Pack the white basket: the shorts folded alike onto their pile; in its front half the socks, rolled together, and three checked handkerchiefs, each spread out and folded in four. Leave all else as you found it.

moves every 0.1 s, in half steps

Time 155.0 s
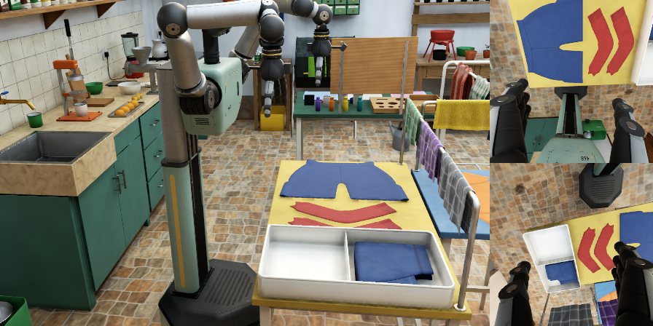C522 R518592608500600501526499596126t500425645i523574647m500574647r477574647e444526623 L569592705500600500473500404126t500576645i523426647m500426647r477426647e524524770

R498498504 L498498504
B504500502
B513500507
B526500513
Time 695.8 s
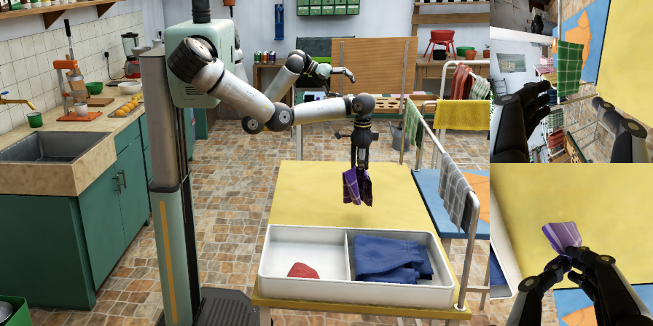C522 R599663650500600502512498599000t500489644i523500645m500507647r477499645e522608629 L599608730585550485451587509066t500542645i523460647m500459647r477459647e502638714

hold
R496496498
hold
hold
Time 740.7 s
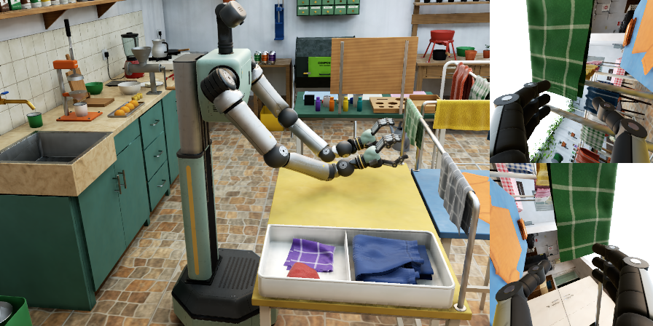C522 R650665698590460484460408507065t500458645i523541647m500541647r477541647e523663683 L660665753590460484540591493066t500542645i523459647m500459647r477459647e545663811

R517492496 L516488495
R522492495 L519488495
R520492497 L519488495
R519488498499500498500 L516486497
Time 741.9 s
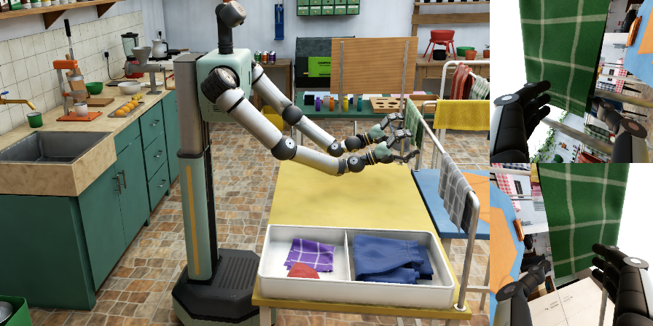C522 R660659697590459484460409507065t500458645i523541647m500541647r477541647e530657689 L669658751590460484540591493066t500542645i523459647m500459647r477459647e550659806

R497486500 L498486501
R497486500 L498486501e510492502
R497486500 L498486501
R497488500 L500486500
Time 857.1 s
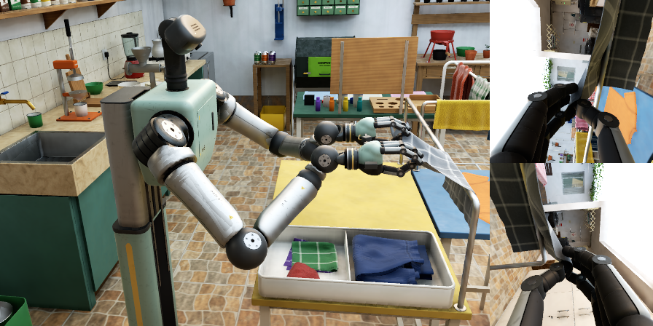C522 R607610538598495483495400501000t500491646i523496644m500506649r477496645e495648493 L617610593598495483505600499000t500507646i523501645m500492649r477502645e527648674

R491458502502500506500 L491458502502500506500
R491458502502500509500e516480497 L491458502501500507500
R491458502502500509500 L491458502501500507500
R491458502501500507500 L490458500501500507500
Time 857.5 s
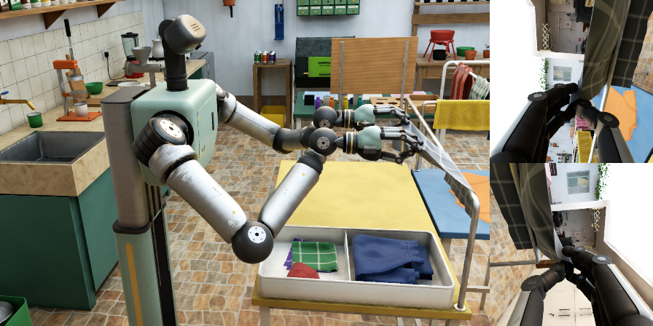C522 R606601538599501483501400499000t500491646i523496644m500506649r477496645e499643492 L616601593598501483499600500000t500507646i523501645m500492649r477502645e530644672

R491458502501500507500 L492458499502500509500
R491458502501500507500 L493456501501500507500
R491458502502500506500 L491458502502500506500
R491458502502500506500 L491458502502500506500
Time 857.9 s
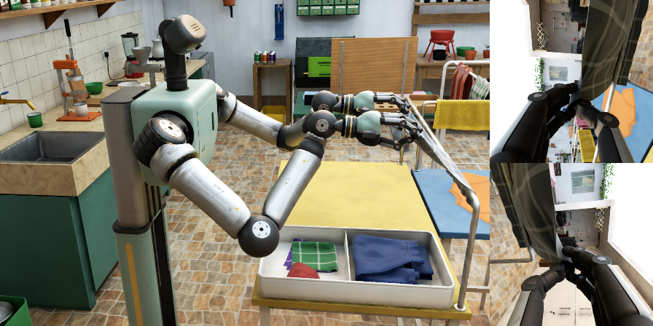C522 R605593539598507483507400498000t500491646i523496644m500506649r477496645e503641494 L614592593598507483494600502000t500507646i523501645m500492649r477502645e533641669

R493458503501500507500 L492458499501500507500t500489495
R493458503501500507500 L492458499501500507500
R494458502501500507500 L493458501501500507500
R494458502501500507500 L496458501501500507500
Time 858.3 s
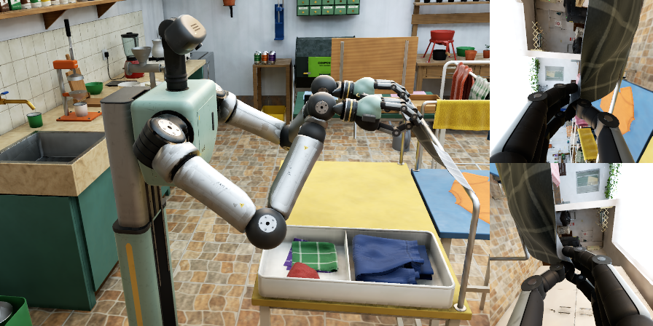C522 R604584539598512483512401498000t500491646i523496644m500506649r477496645e507638500 L614583593598512483488599502000t500507646i523501645m500492649r477502645e536638663

R494458502501500507500 L494458499501500507500
R496458501502500506500 L494458499502500506500
R496460501502500506500 L496460501502500506500
R496476501501500504500 L496476501
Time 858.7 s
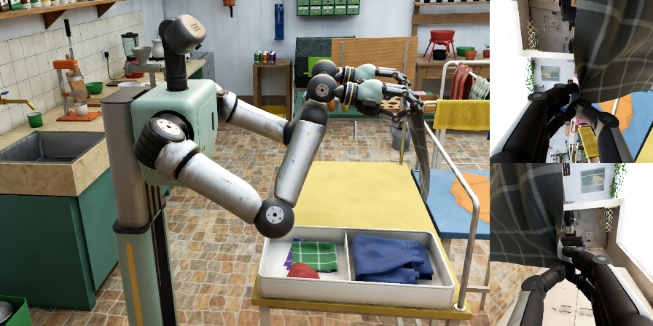C522 R604575539597517484517402497000t500491646i523496644m500506649r477496645e512635506 L613576593597517483483598503000t500507646i523501645m500492649r477502645e539634657

R496490501
hold
hold
hold
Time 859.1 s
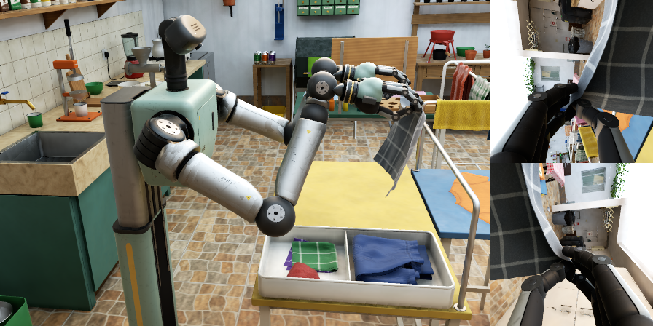C522 R604575539597518483518402497000t500491646i523496644m500506649r477496645e513634506 L613575593597517483483598503000t500507646i523501645m500492649r477502645e539633656

hold
hold
hold
hold
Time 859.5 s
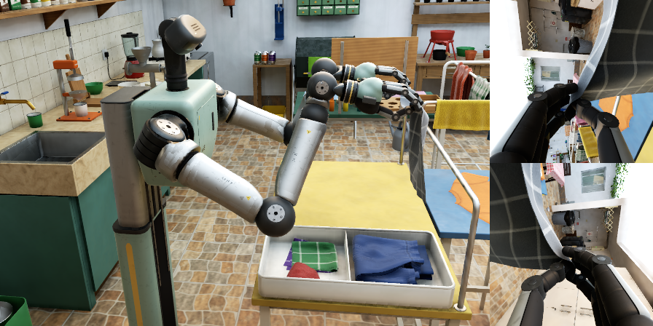C522 R604575539597518483517402497000t500491646i523496644m500506649r477496645e513634506 L613575593597517483483598503000t500507646i523501645m500492649r477502645e539633656

hold
hold
hold
hold
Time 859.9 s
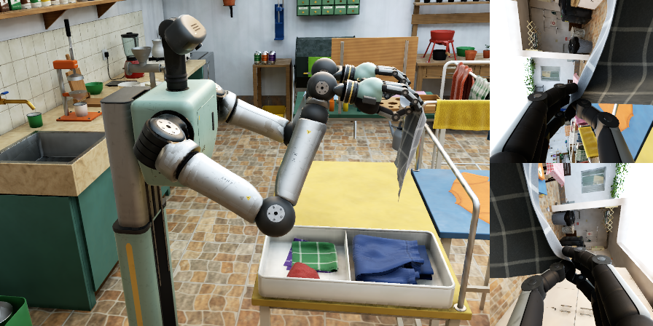C522 R604575539597518483517402497000t500491646i523496644m500506649r477496645e513634506 L613575593597517483483598503000t500507646i523501645m500492649r477502645e539633656

hold
hold
hold
hold
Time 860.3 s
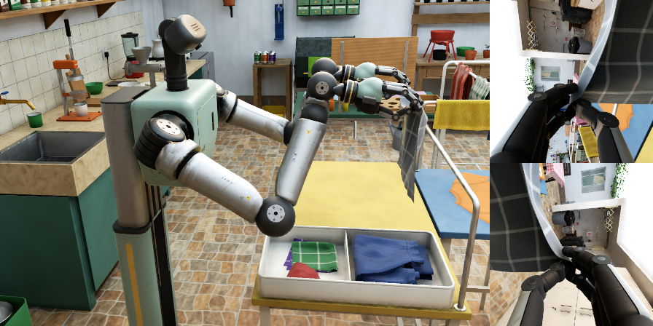C522 R604575539597518483517402497000t500491646i523496644m500506649r477496645e513634506 L613575593597517483483598503000t500507646i523501645m500492649r477502645e539633656

hold
hold
B500501500
B500506500
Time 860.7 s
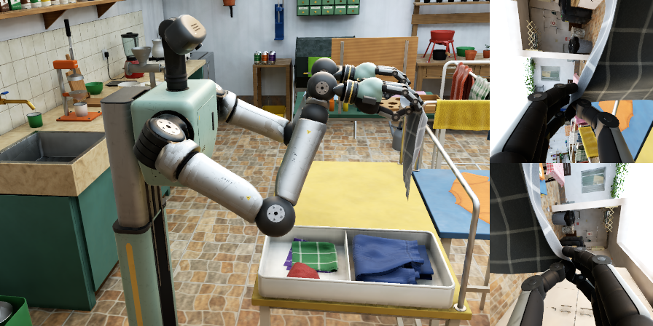C522 R604575539597518483517402497000t500491646i523496644m500506649r477496645e513634506 L613575593597517483483598503000t500507646i523501645m500492649r477502645e539633656

B501516500
B501528500
B502538500
L500500516498500501500 B502546501
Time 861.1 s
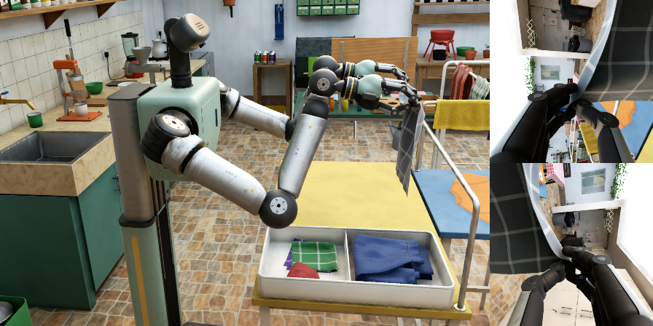C522 R606575552597518484517402497000t500491646i523496644m500506649r477496645e516634517 L616575607597517483483598503000t500507646i523501645m500492649r477502645e542634667

B502554501
B502559500
B503563500
B503565501
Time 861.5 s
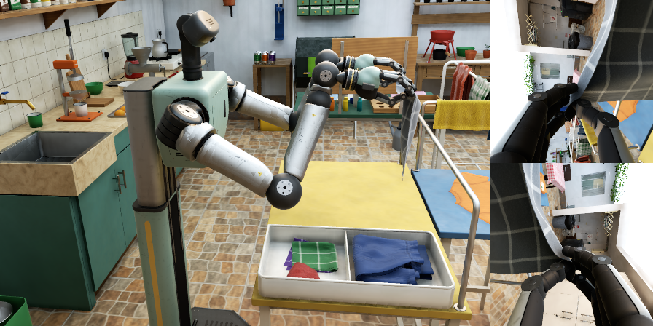C522 R612575578597518484517402497000t500491646i523496644m500506649r477496645e521634542 L621575633597518483483598503000t500507646i523501645m500492649r477502645e547633692

L498498504 B503565501
B503563501
B503560501
B502553500
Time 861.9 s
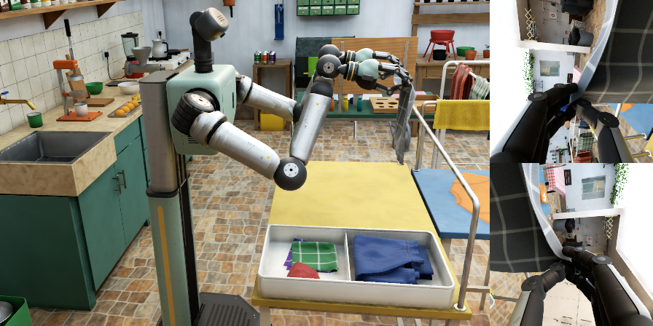C522 R619575607597518484518402497000t500491646i523496644m500506649r477496645e527634570 L628575661597518483482598503000t500507646i523501645m500492649r477502645e553633720

B502547500
B501539500
B501528501
B501519501
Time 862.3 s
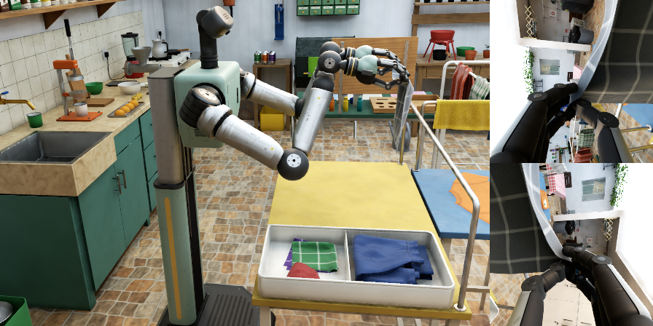C522 R622575623597518484517402497000t500491646i523496644m500506649r477496645e531634587 L631575677597518483482598503000t500507646i523501645m500492649r477502645e557633737

hold
hold
hold
hold
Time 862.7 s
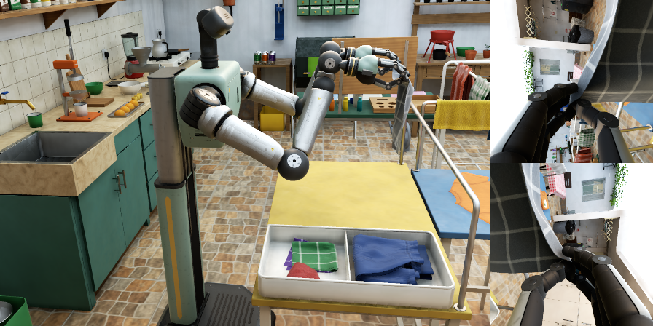C522 R622575622597518484517402497000t500491646i523496644m500506649r477496645e531634589 L631575676597518483483598503000t500507646i523501645m500492649r477502645e557633739

hold
hold
hold
hold
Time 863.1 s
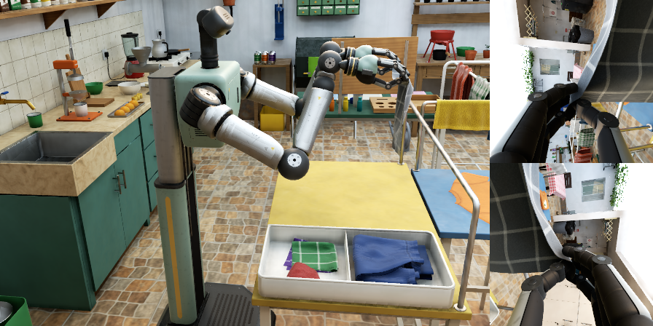C522 R622575623597518484518402497000t500491646i523496644m500506649r477496645e531634589 L631575677597518483482598503000t500507646i523501645m500492649r477502645e557633739

hold
hold
hold
hold
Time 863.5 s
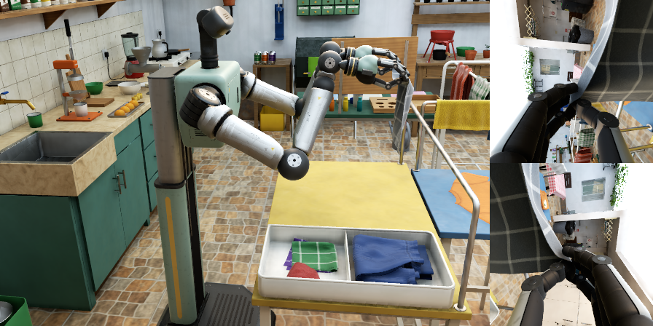C522 R622575622597518484517402497000t500491646i523496644m500506649r477496645e531634589 L631575677597518483482598503000t500507646i523501645m500492649r477502645e557633739

hold
hold
hold
hold
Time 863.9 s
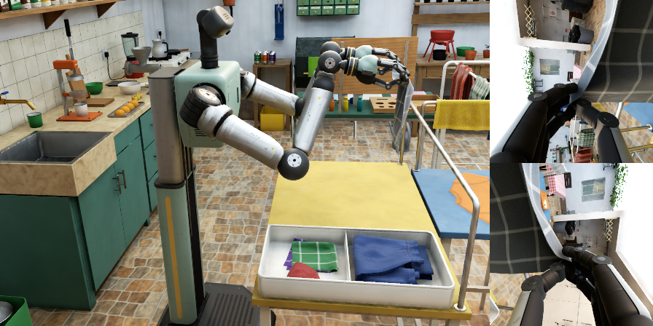C522 R622575622597518484517402497000t500491646i523496644m500506649r477496645e531634589 L631575677597518483482598503000t500507646i523501645m500492649r477502645e557633739

hold
hold
R493516501500500503500 L493516501500500503500
R490536500501500504500 L490536503501500504500
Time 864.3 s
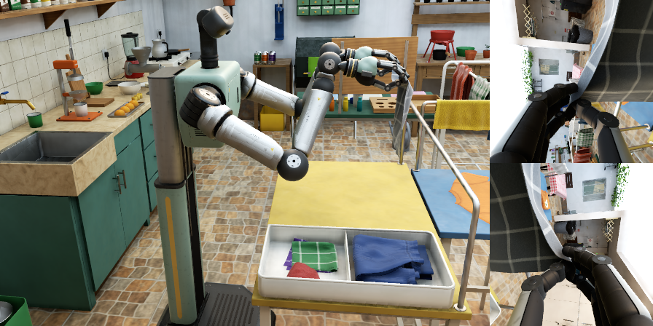C522 R621577622597519484518402497000t500491646i523496644m500506649r477496645e531635589 L631577677597519483482598503000t500507646i523501645m500492649r477502645e557634739

R487542500501500504500 L488542504501500504500
R487542500501500504500 L491542505501500504500
R488542502501502504500 L491542505501500504500
R490542500501502504500 L491540505501500504500
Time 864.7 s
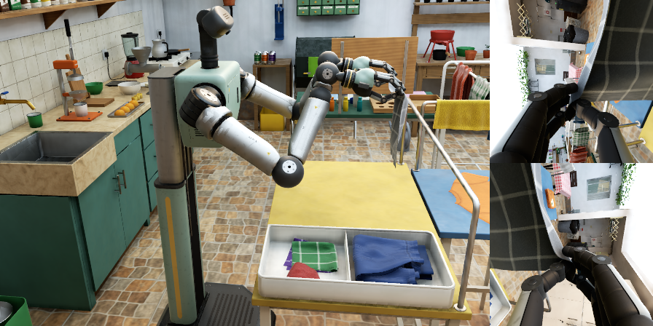C522 R619588622596522483522403496000t500491646i523496644m500506649r477496645e527638585 L629588678596522483478597504000t500507646i523501645m500492649r477502645e554638744

R490540500501500507500 L493542503501500507500
R490542500501500507500 L491542502501500507500
R491540502501500504500 L491540502501500504500
R493540501501500504500 L493540503501500504500
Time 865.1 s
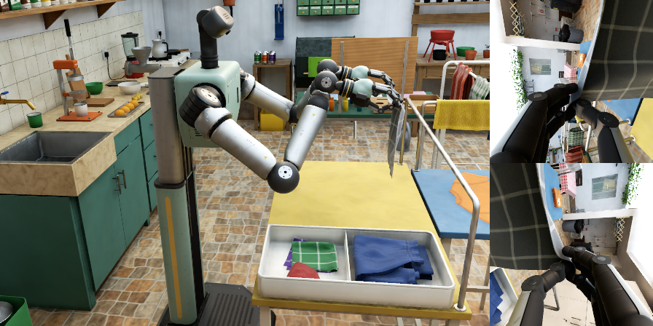C522 R618597622595527484526404495000t500491646i523496644m500506649r477496645e523642582 L628597679595527483474596505000t500507646i523501645m500492649r477502645e551642747

R493540501501500504500 L494542502501500504500
R494540499501500504500 L496540501501500504500
R496542501501500507500 L496540501501500504500
R497542503 L496542501501500507500
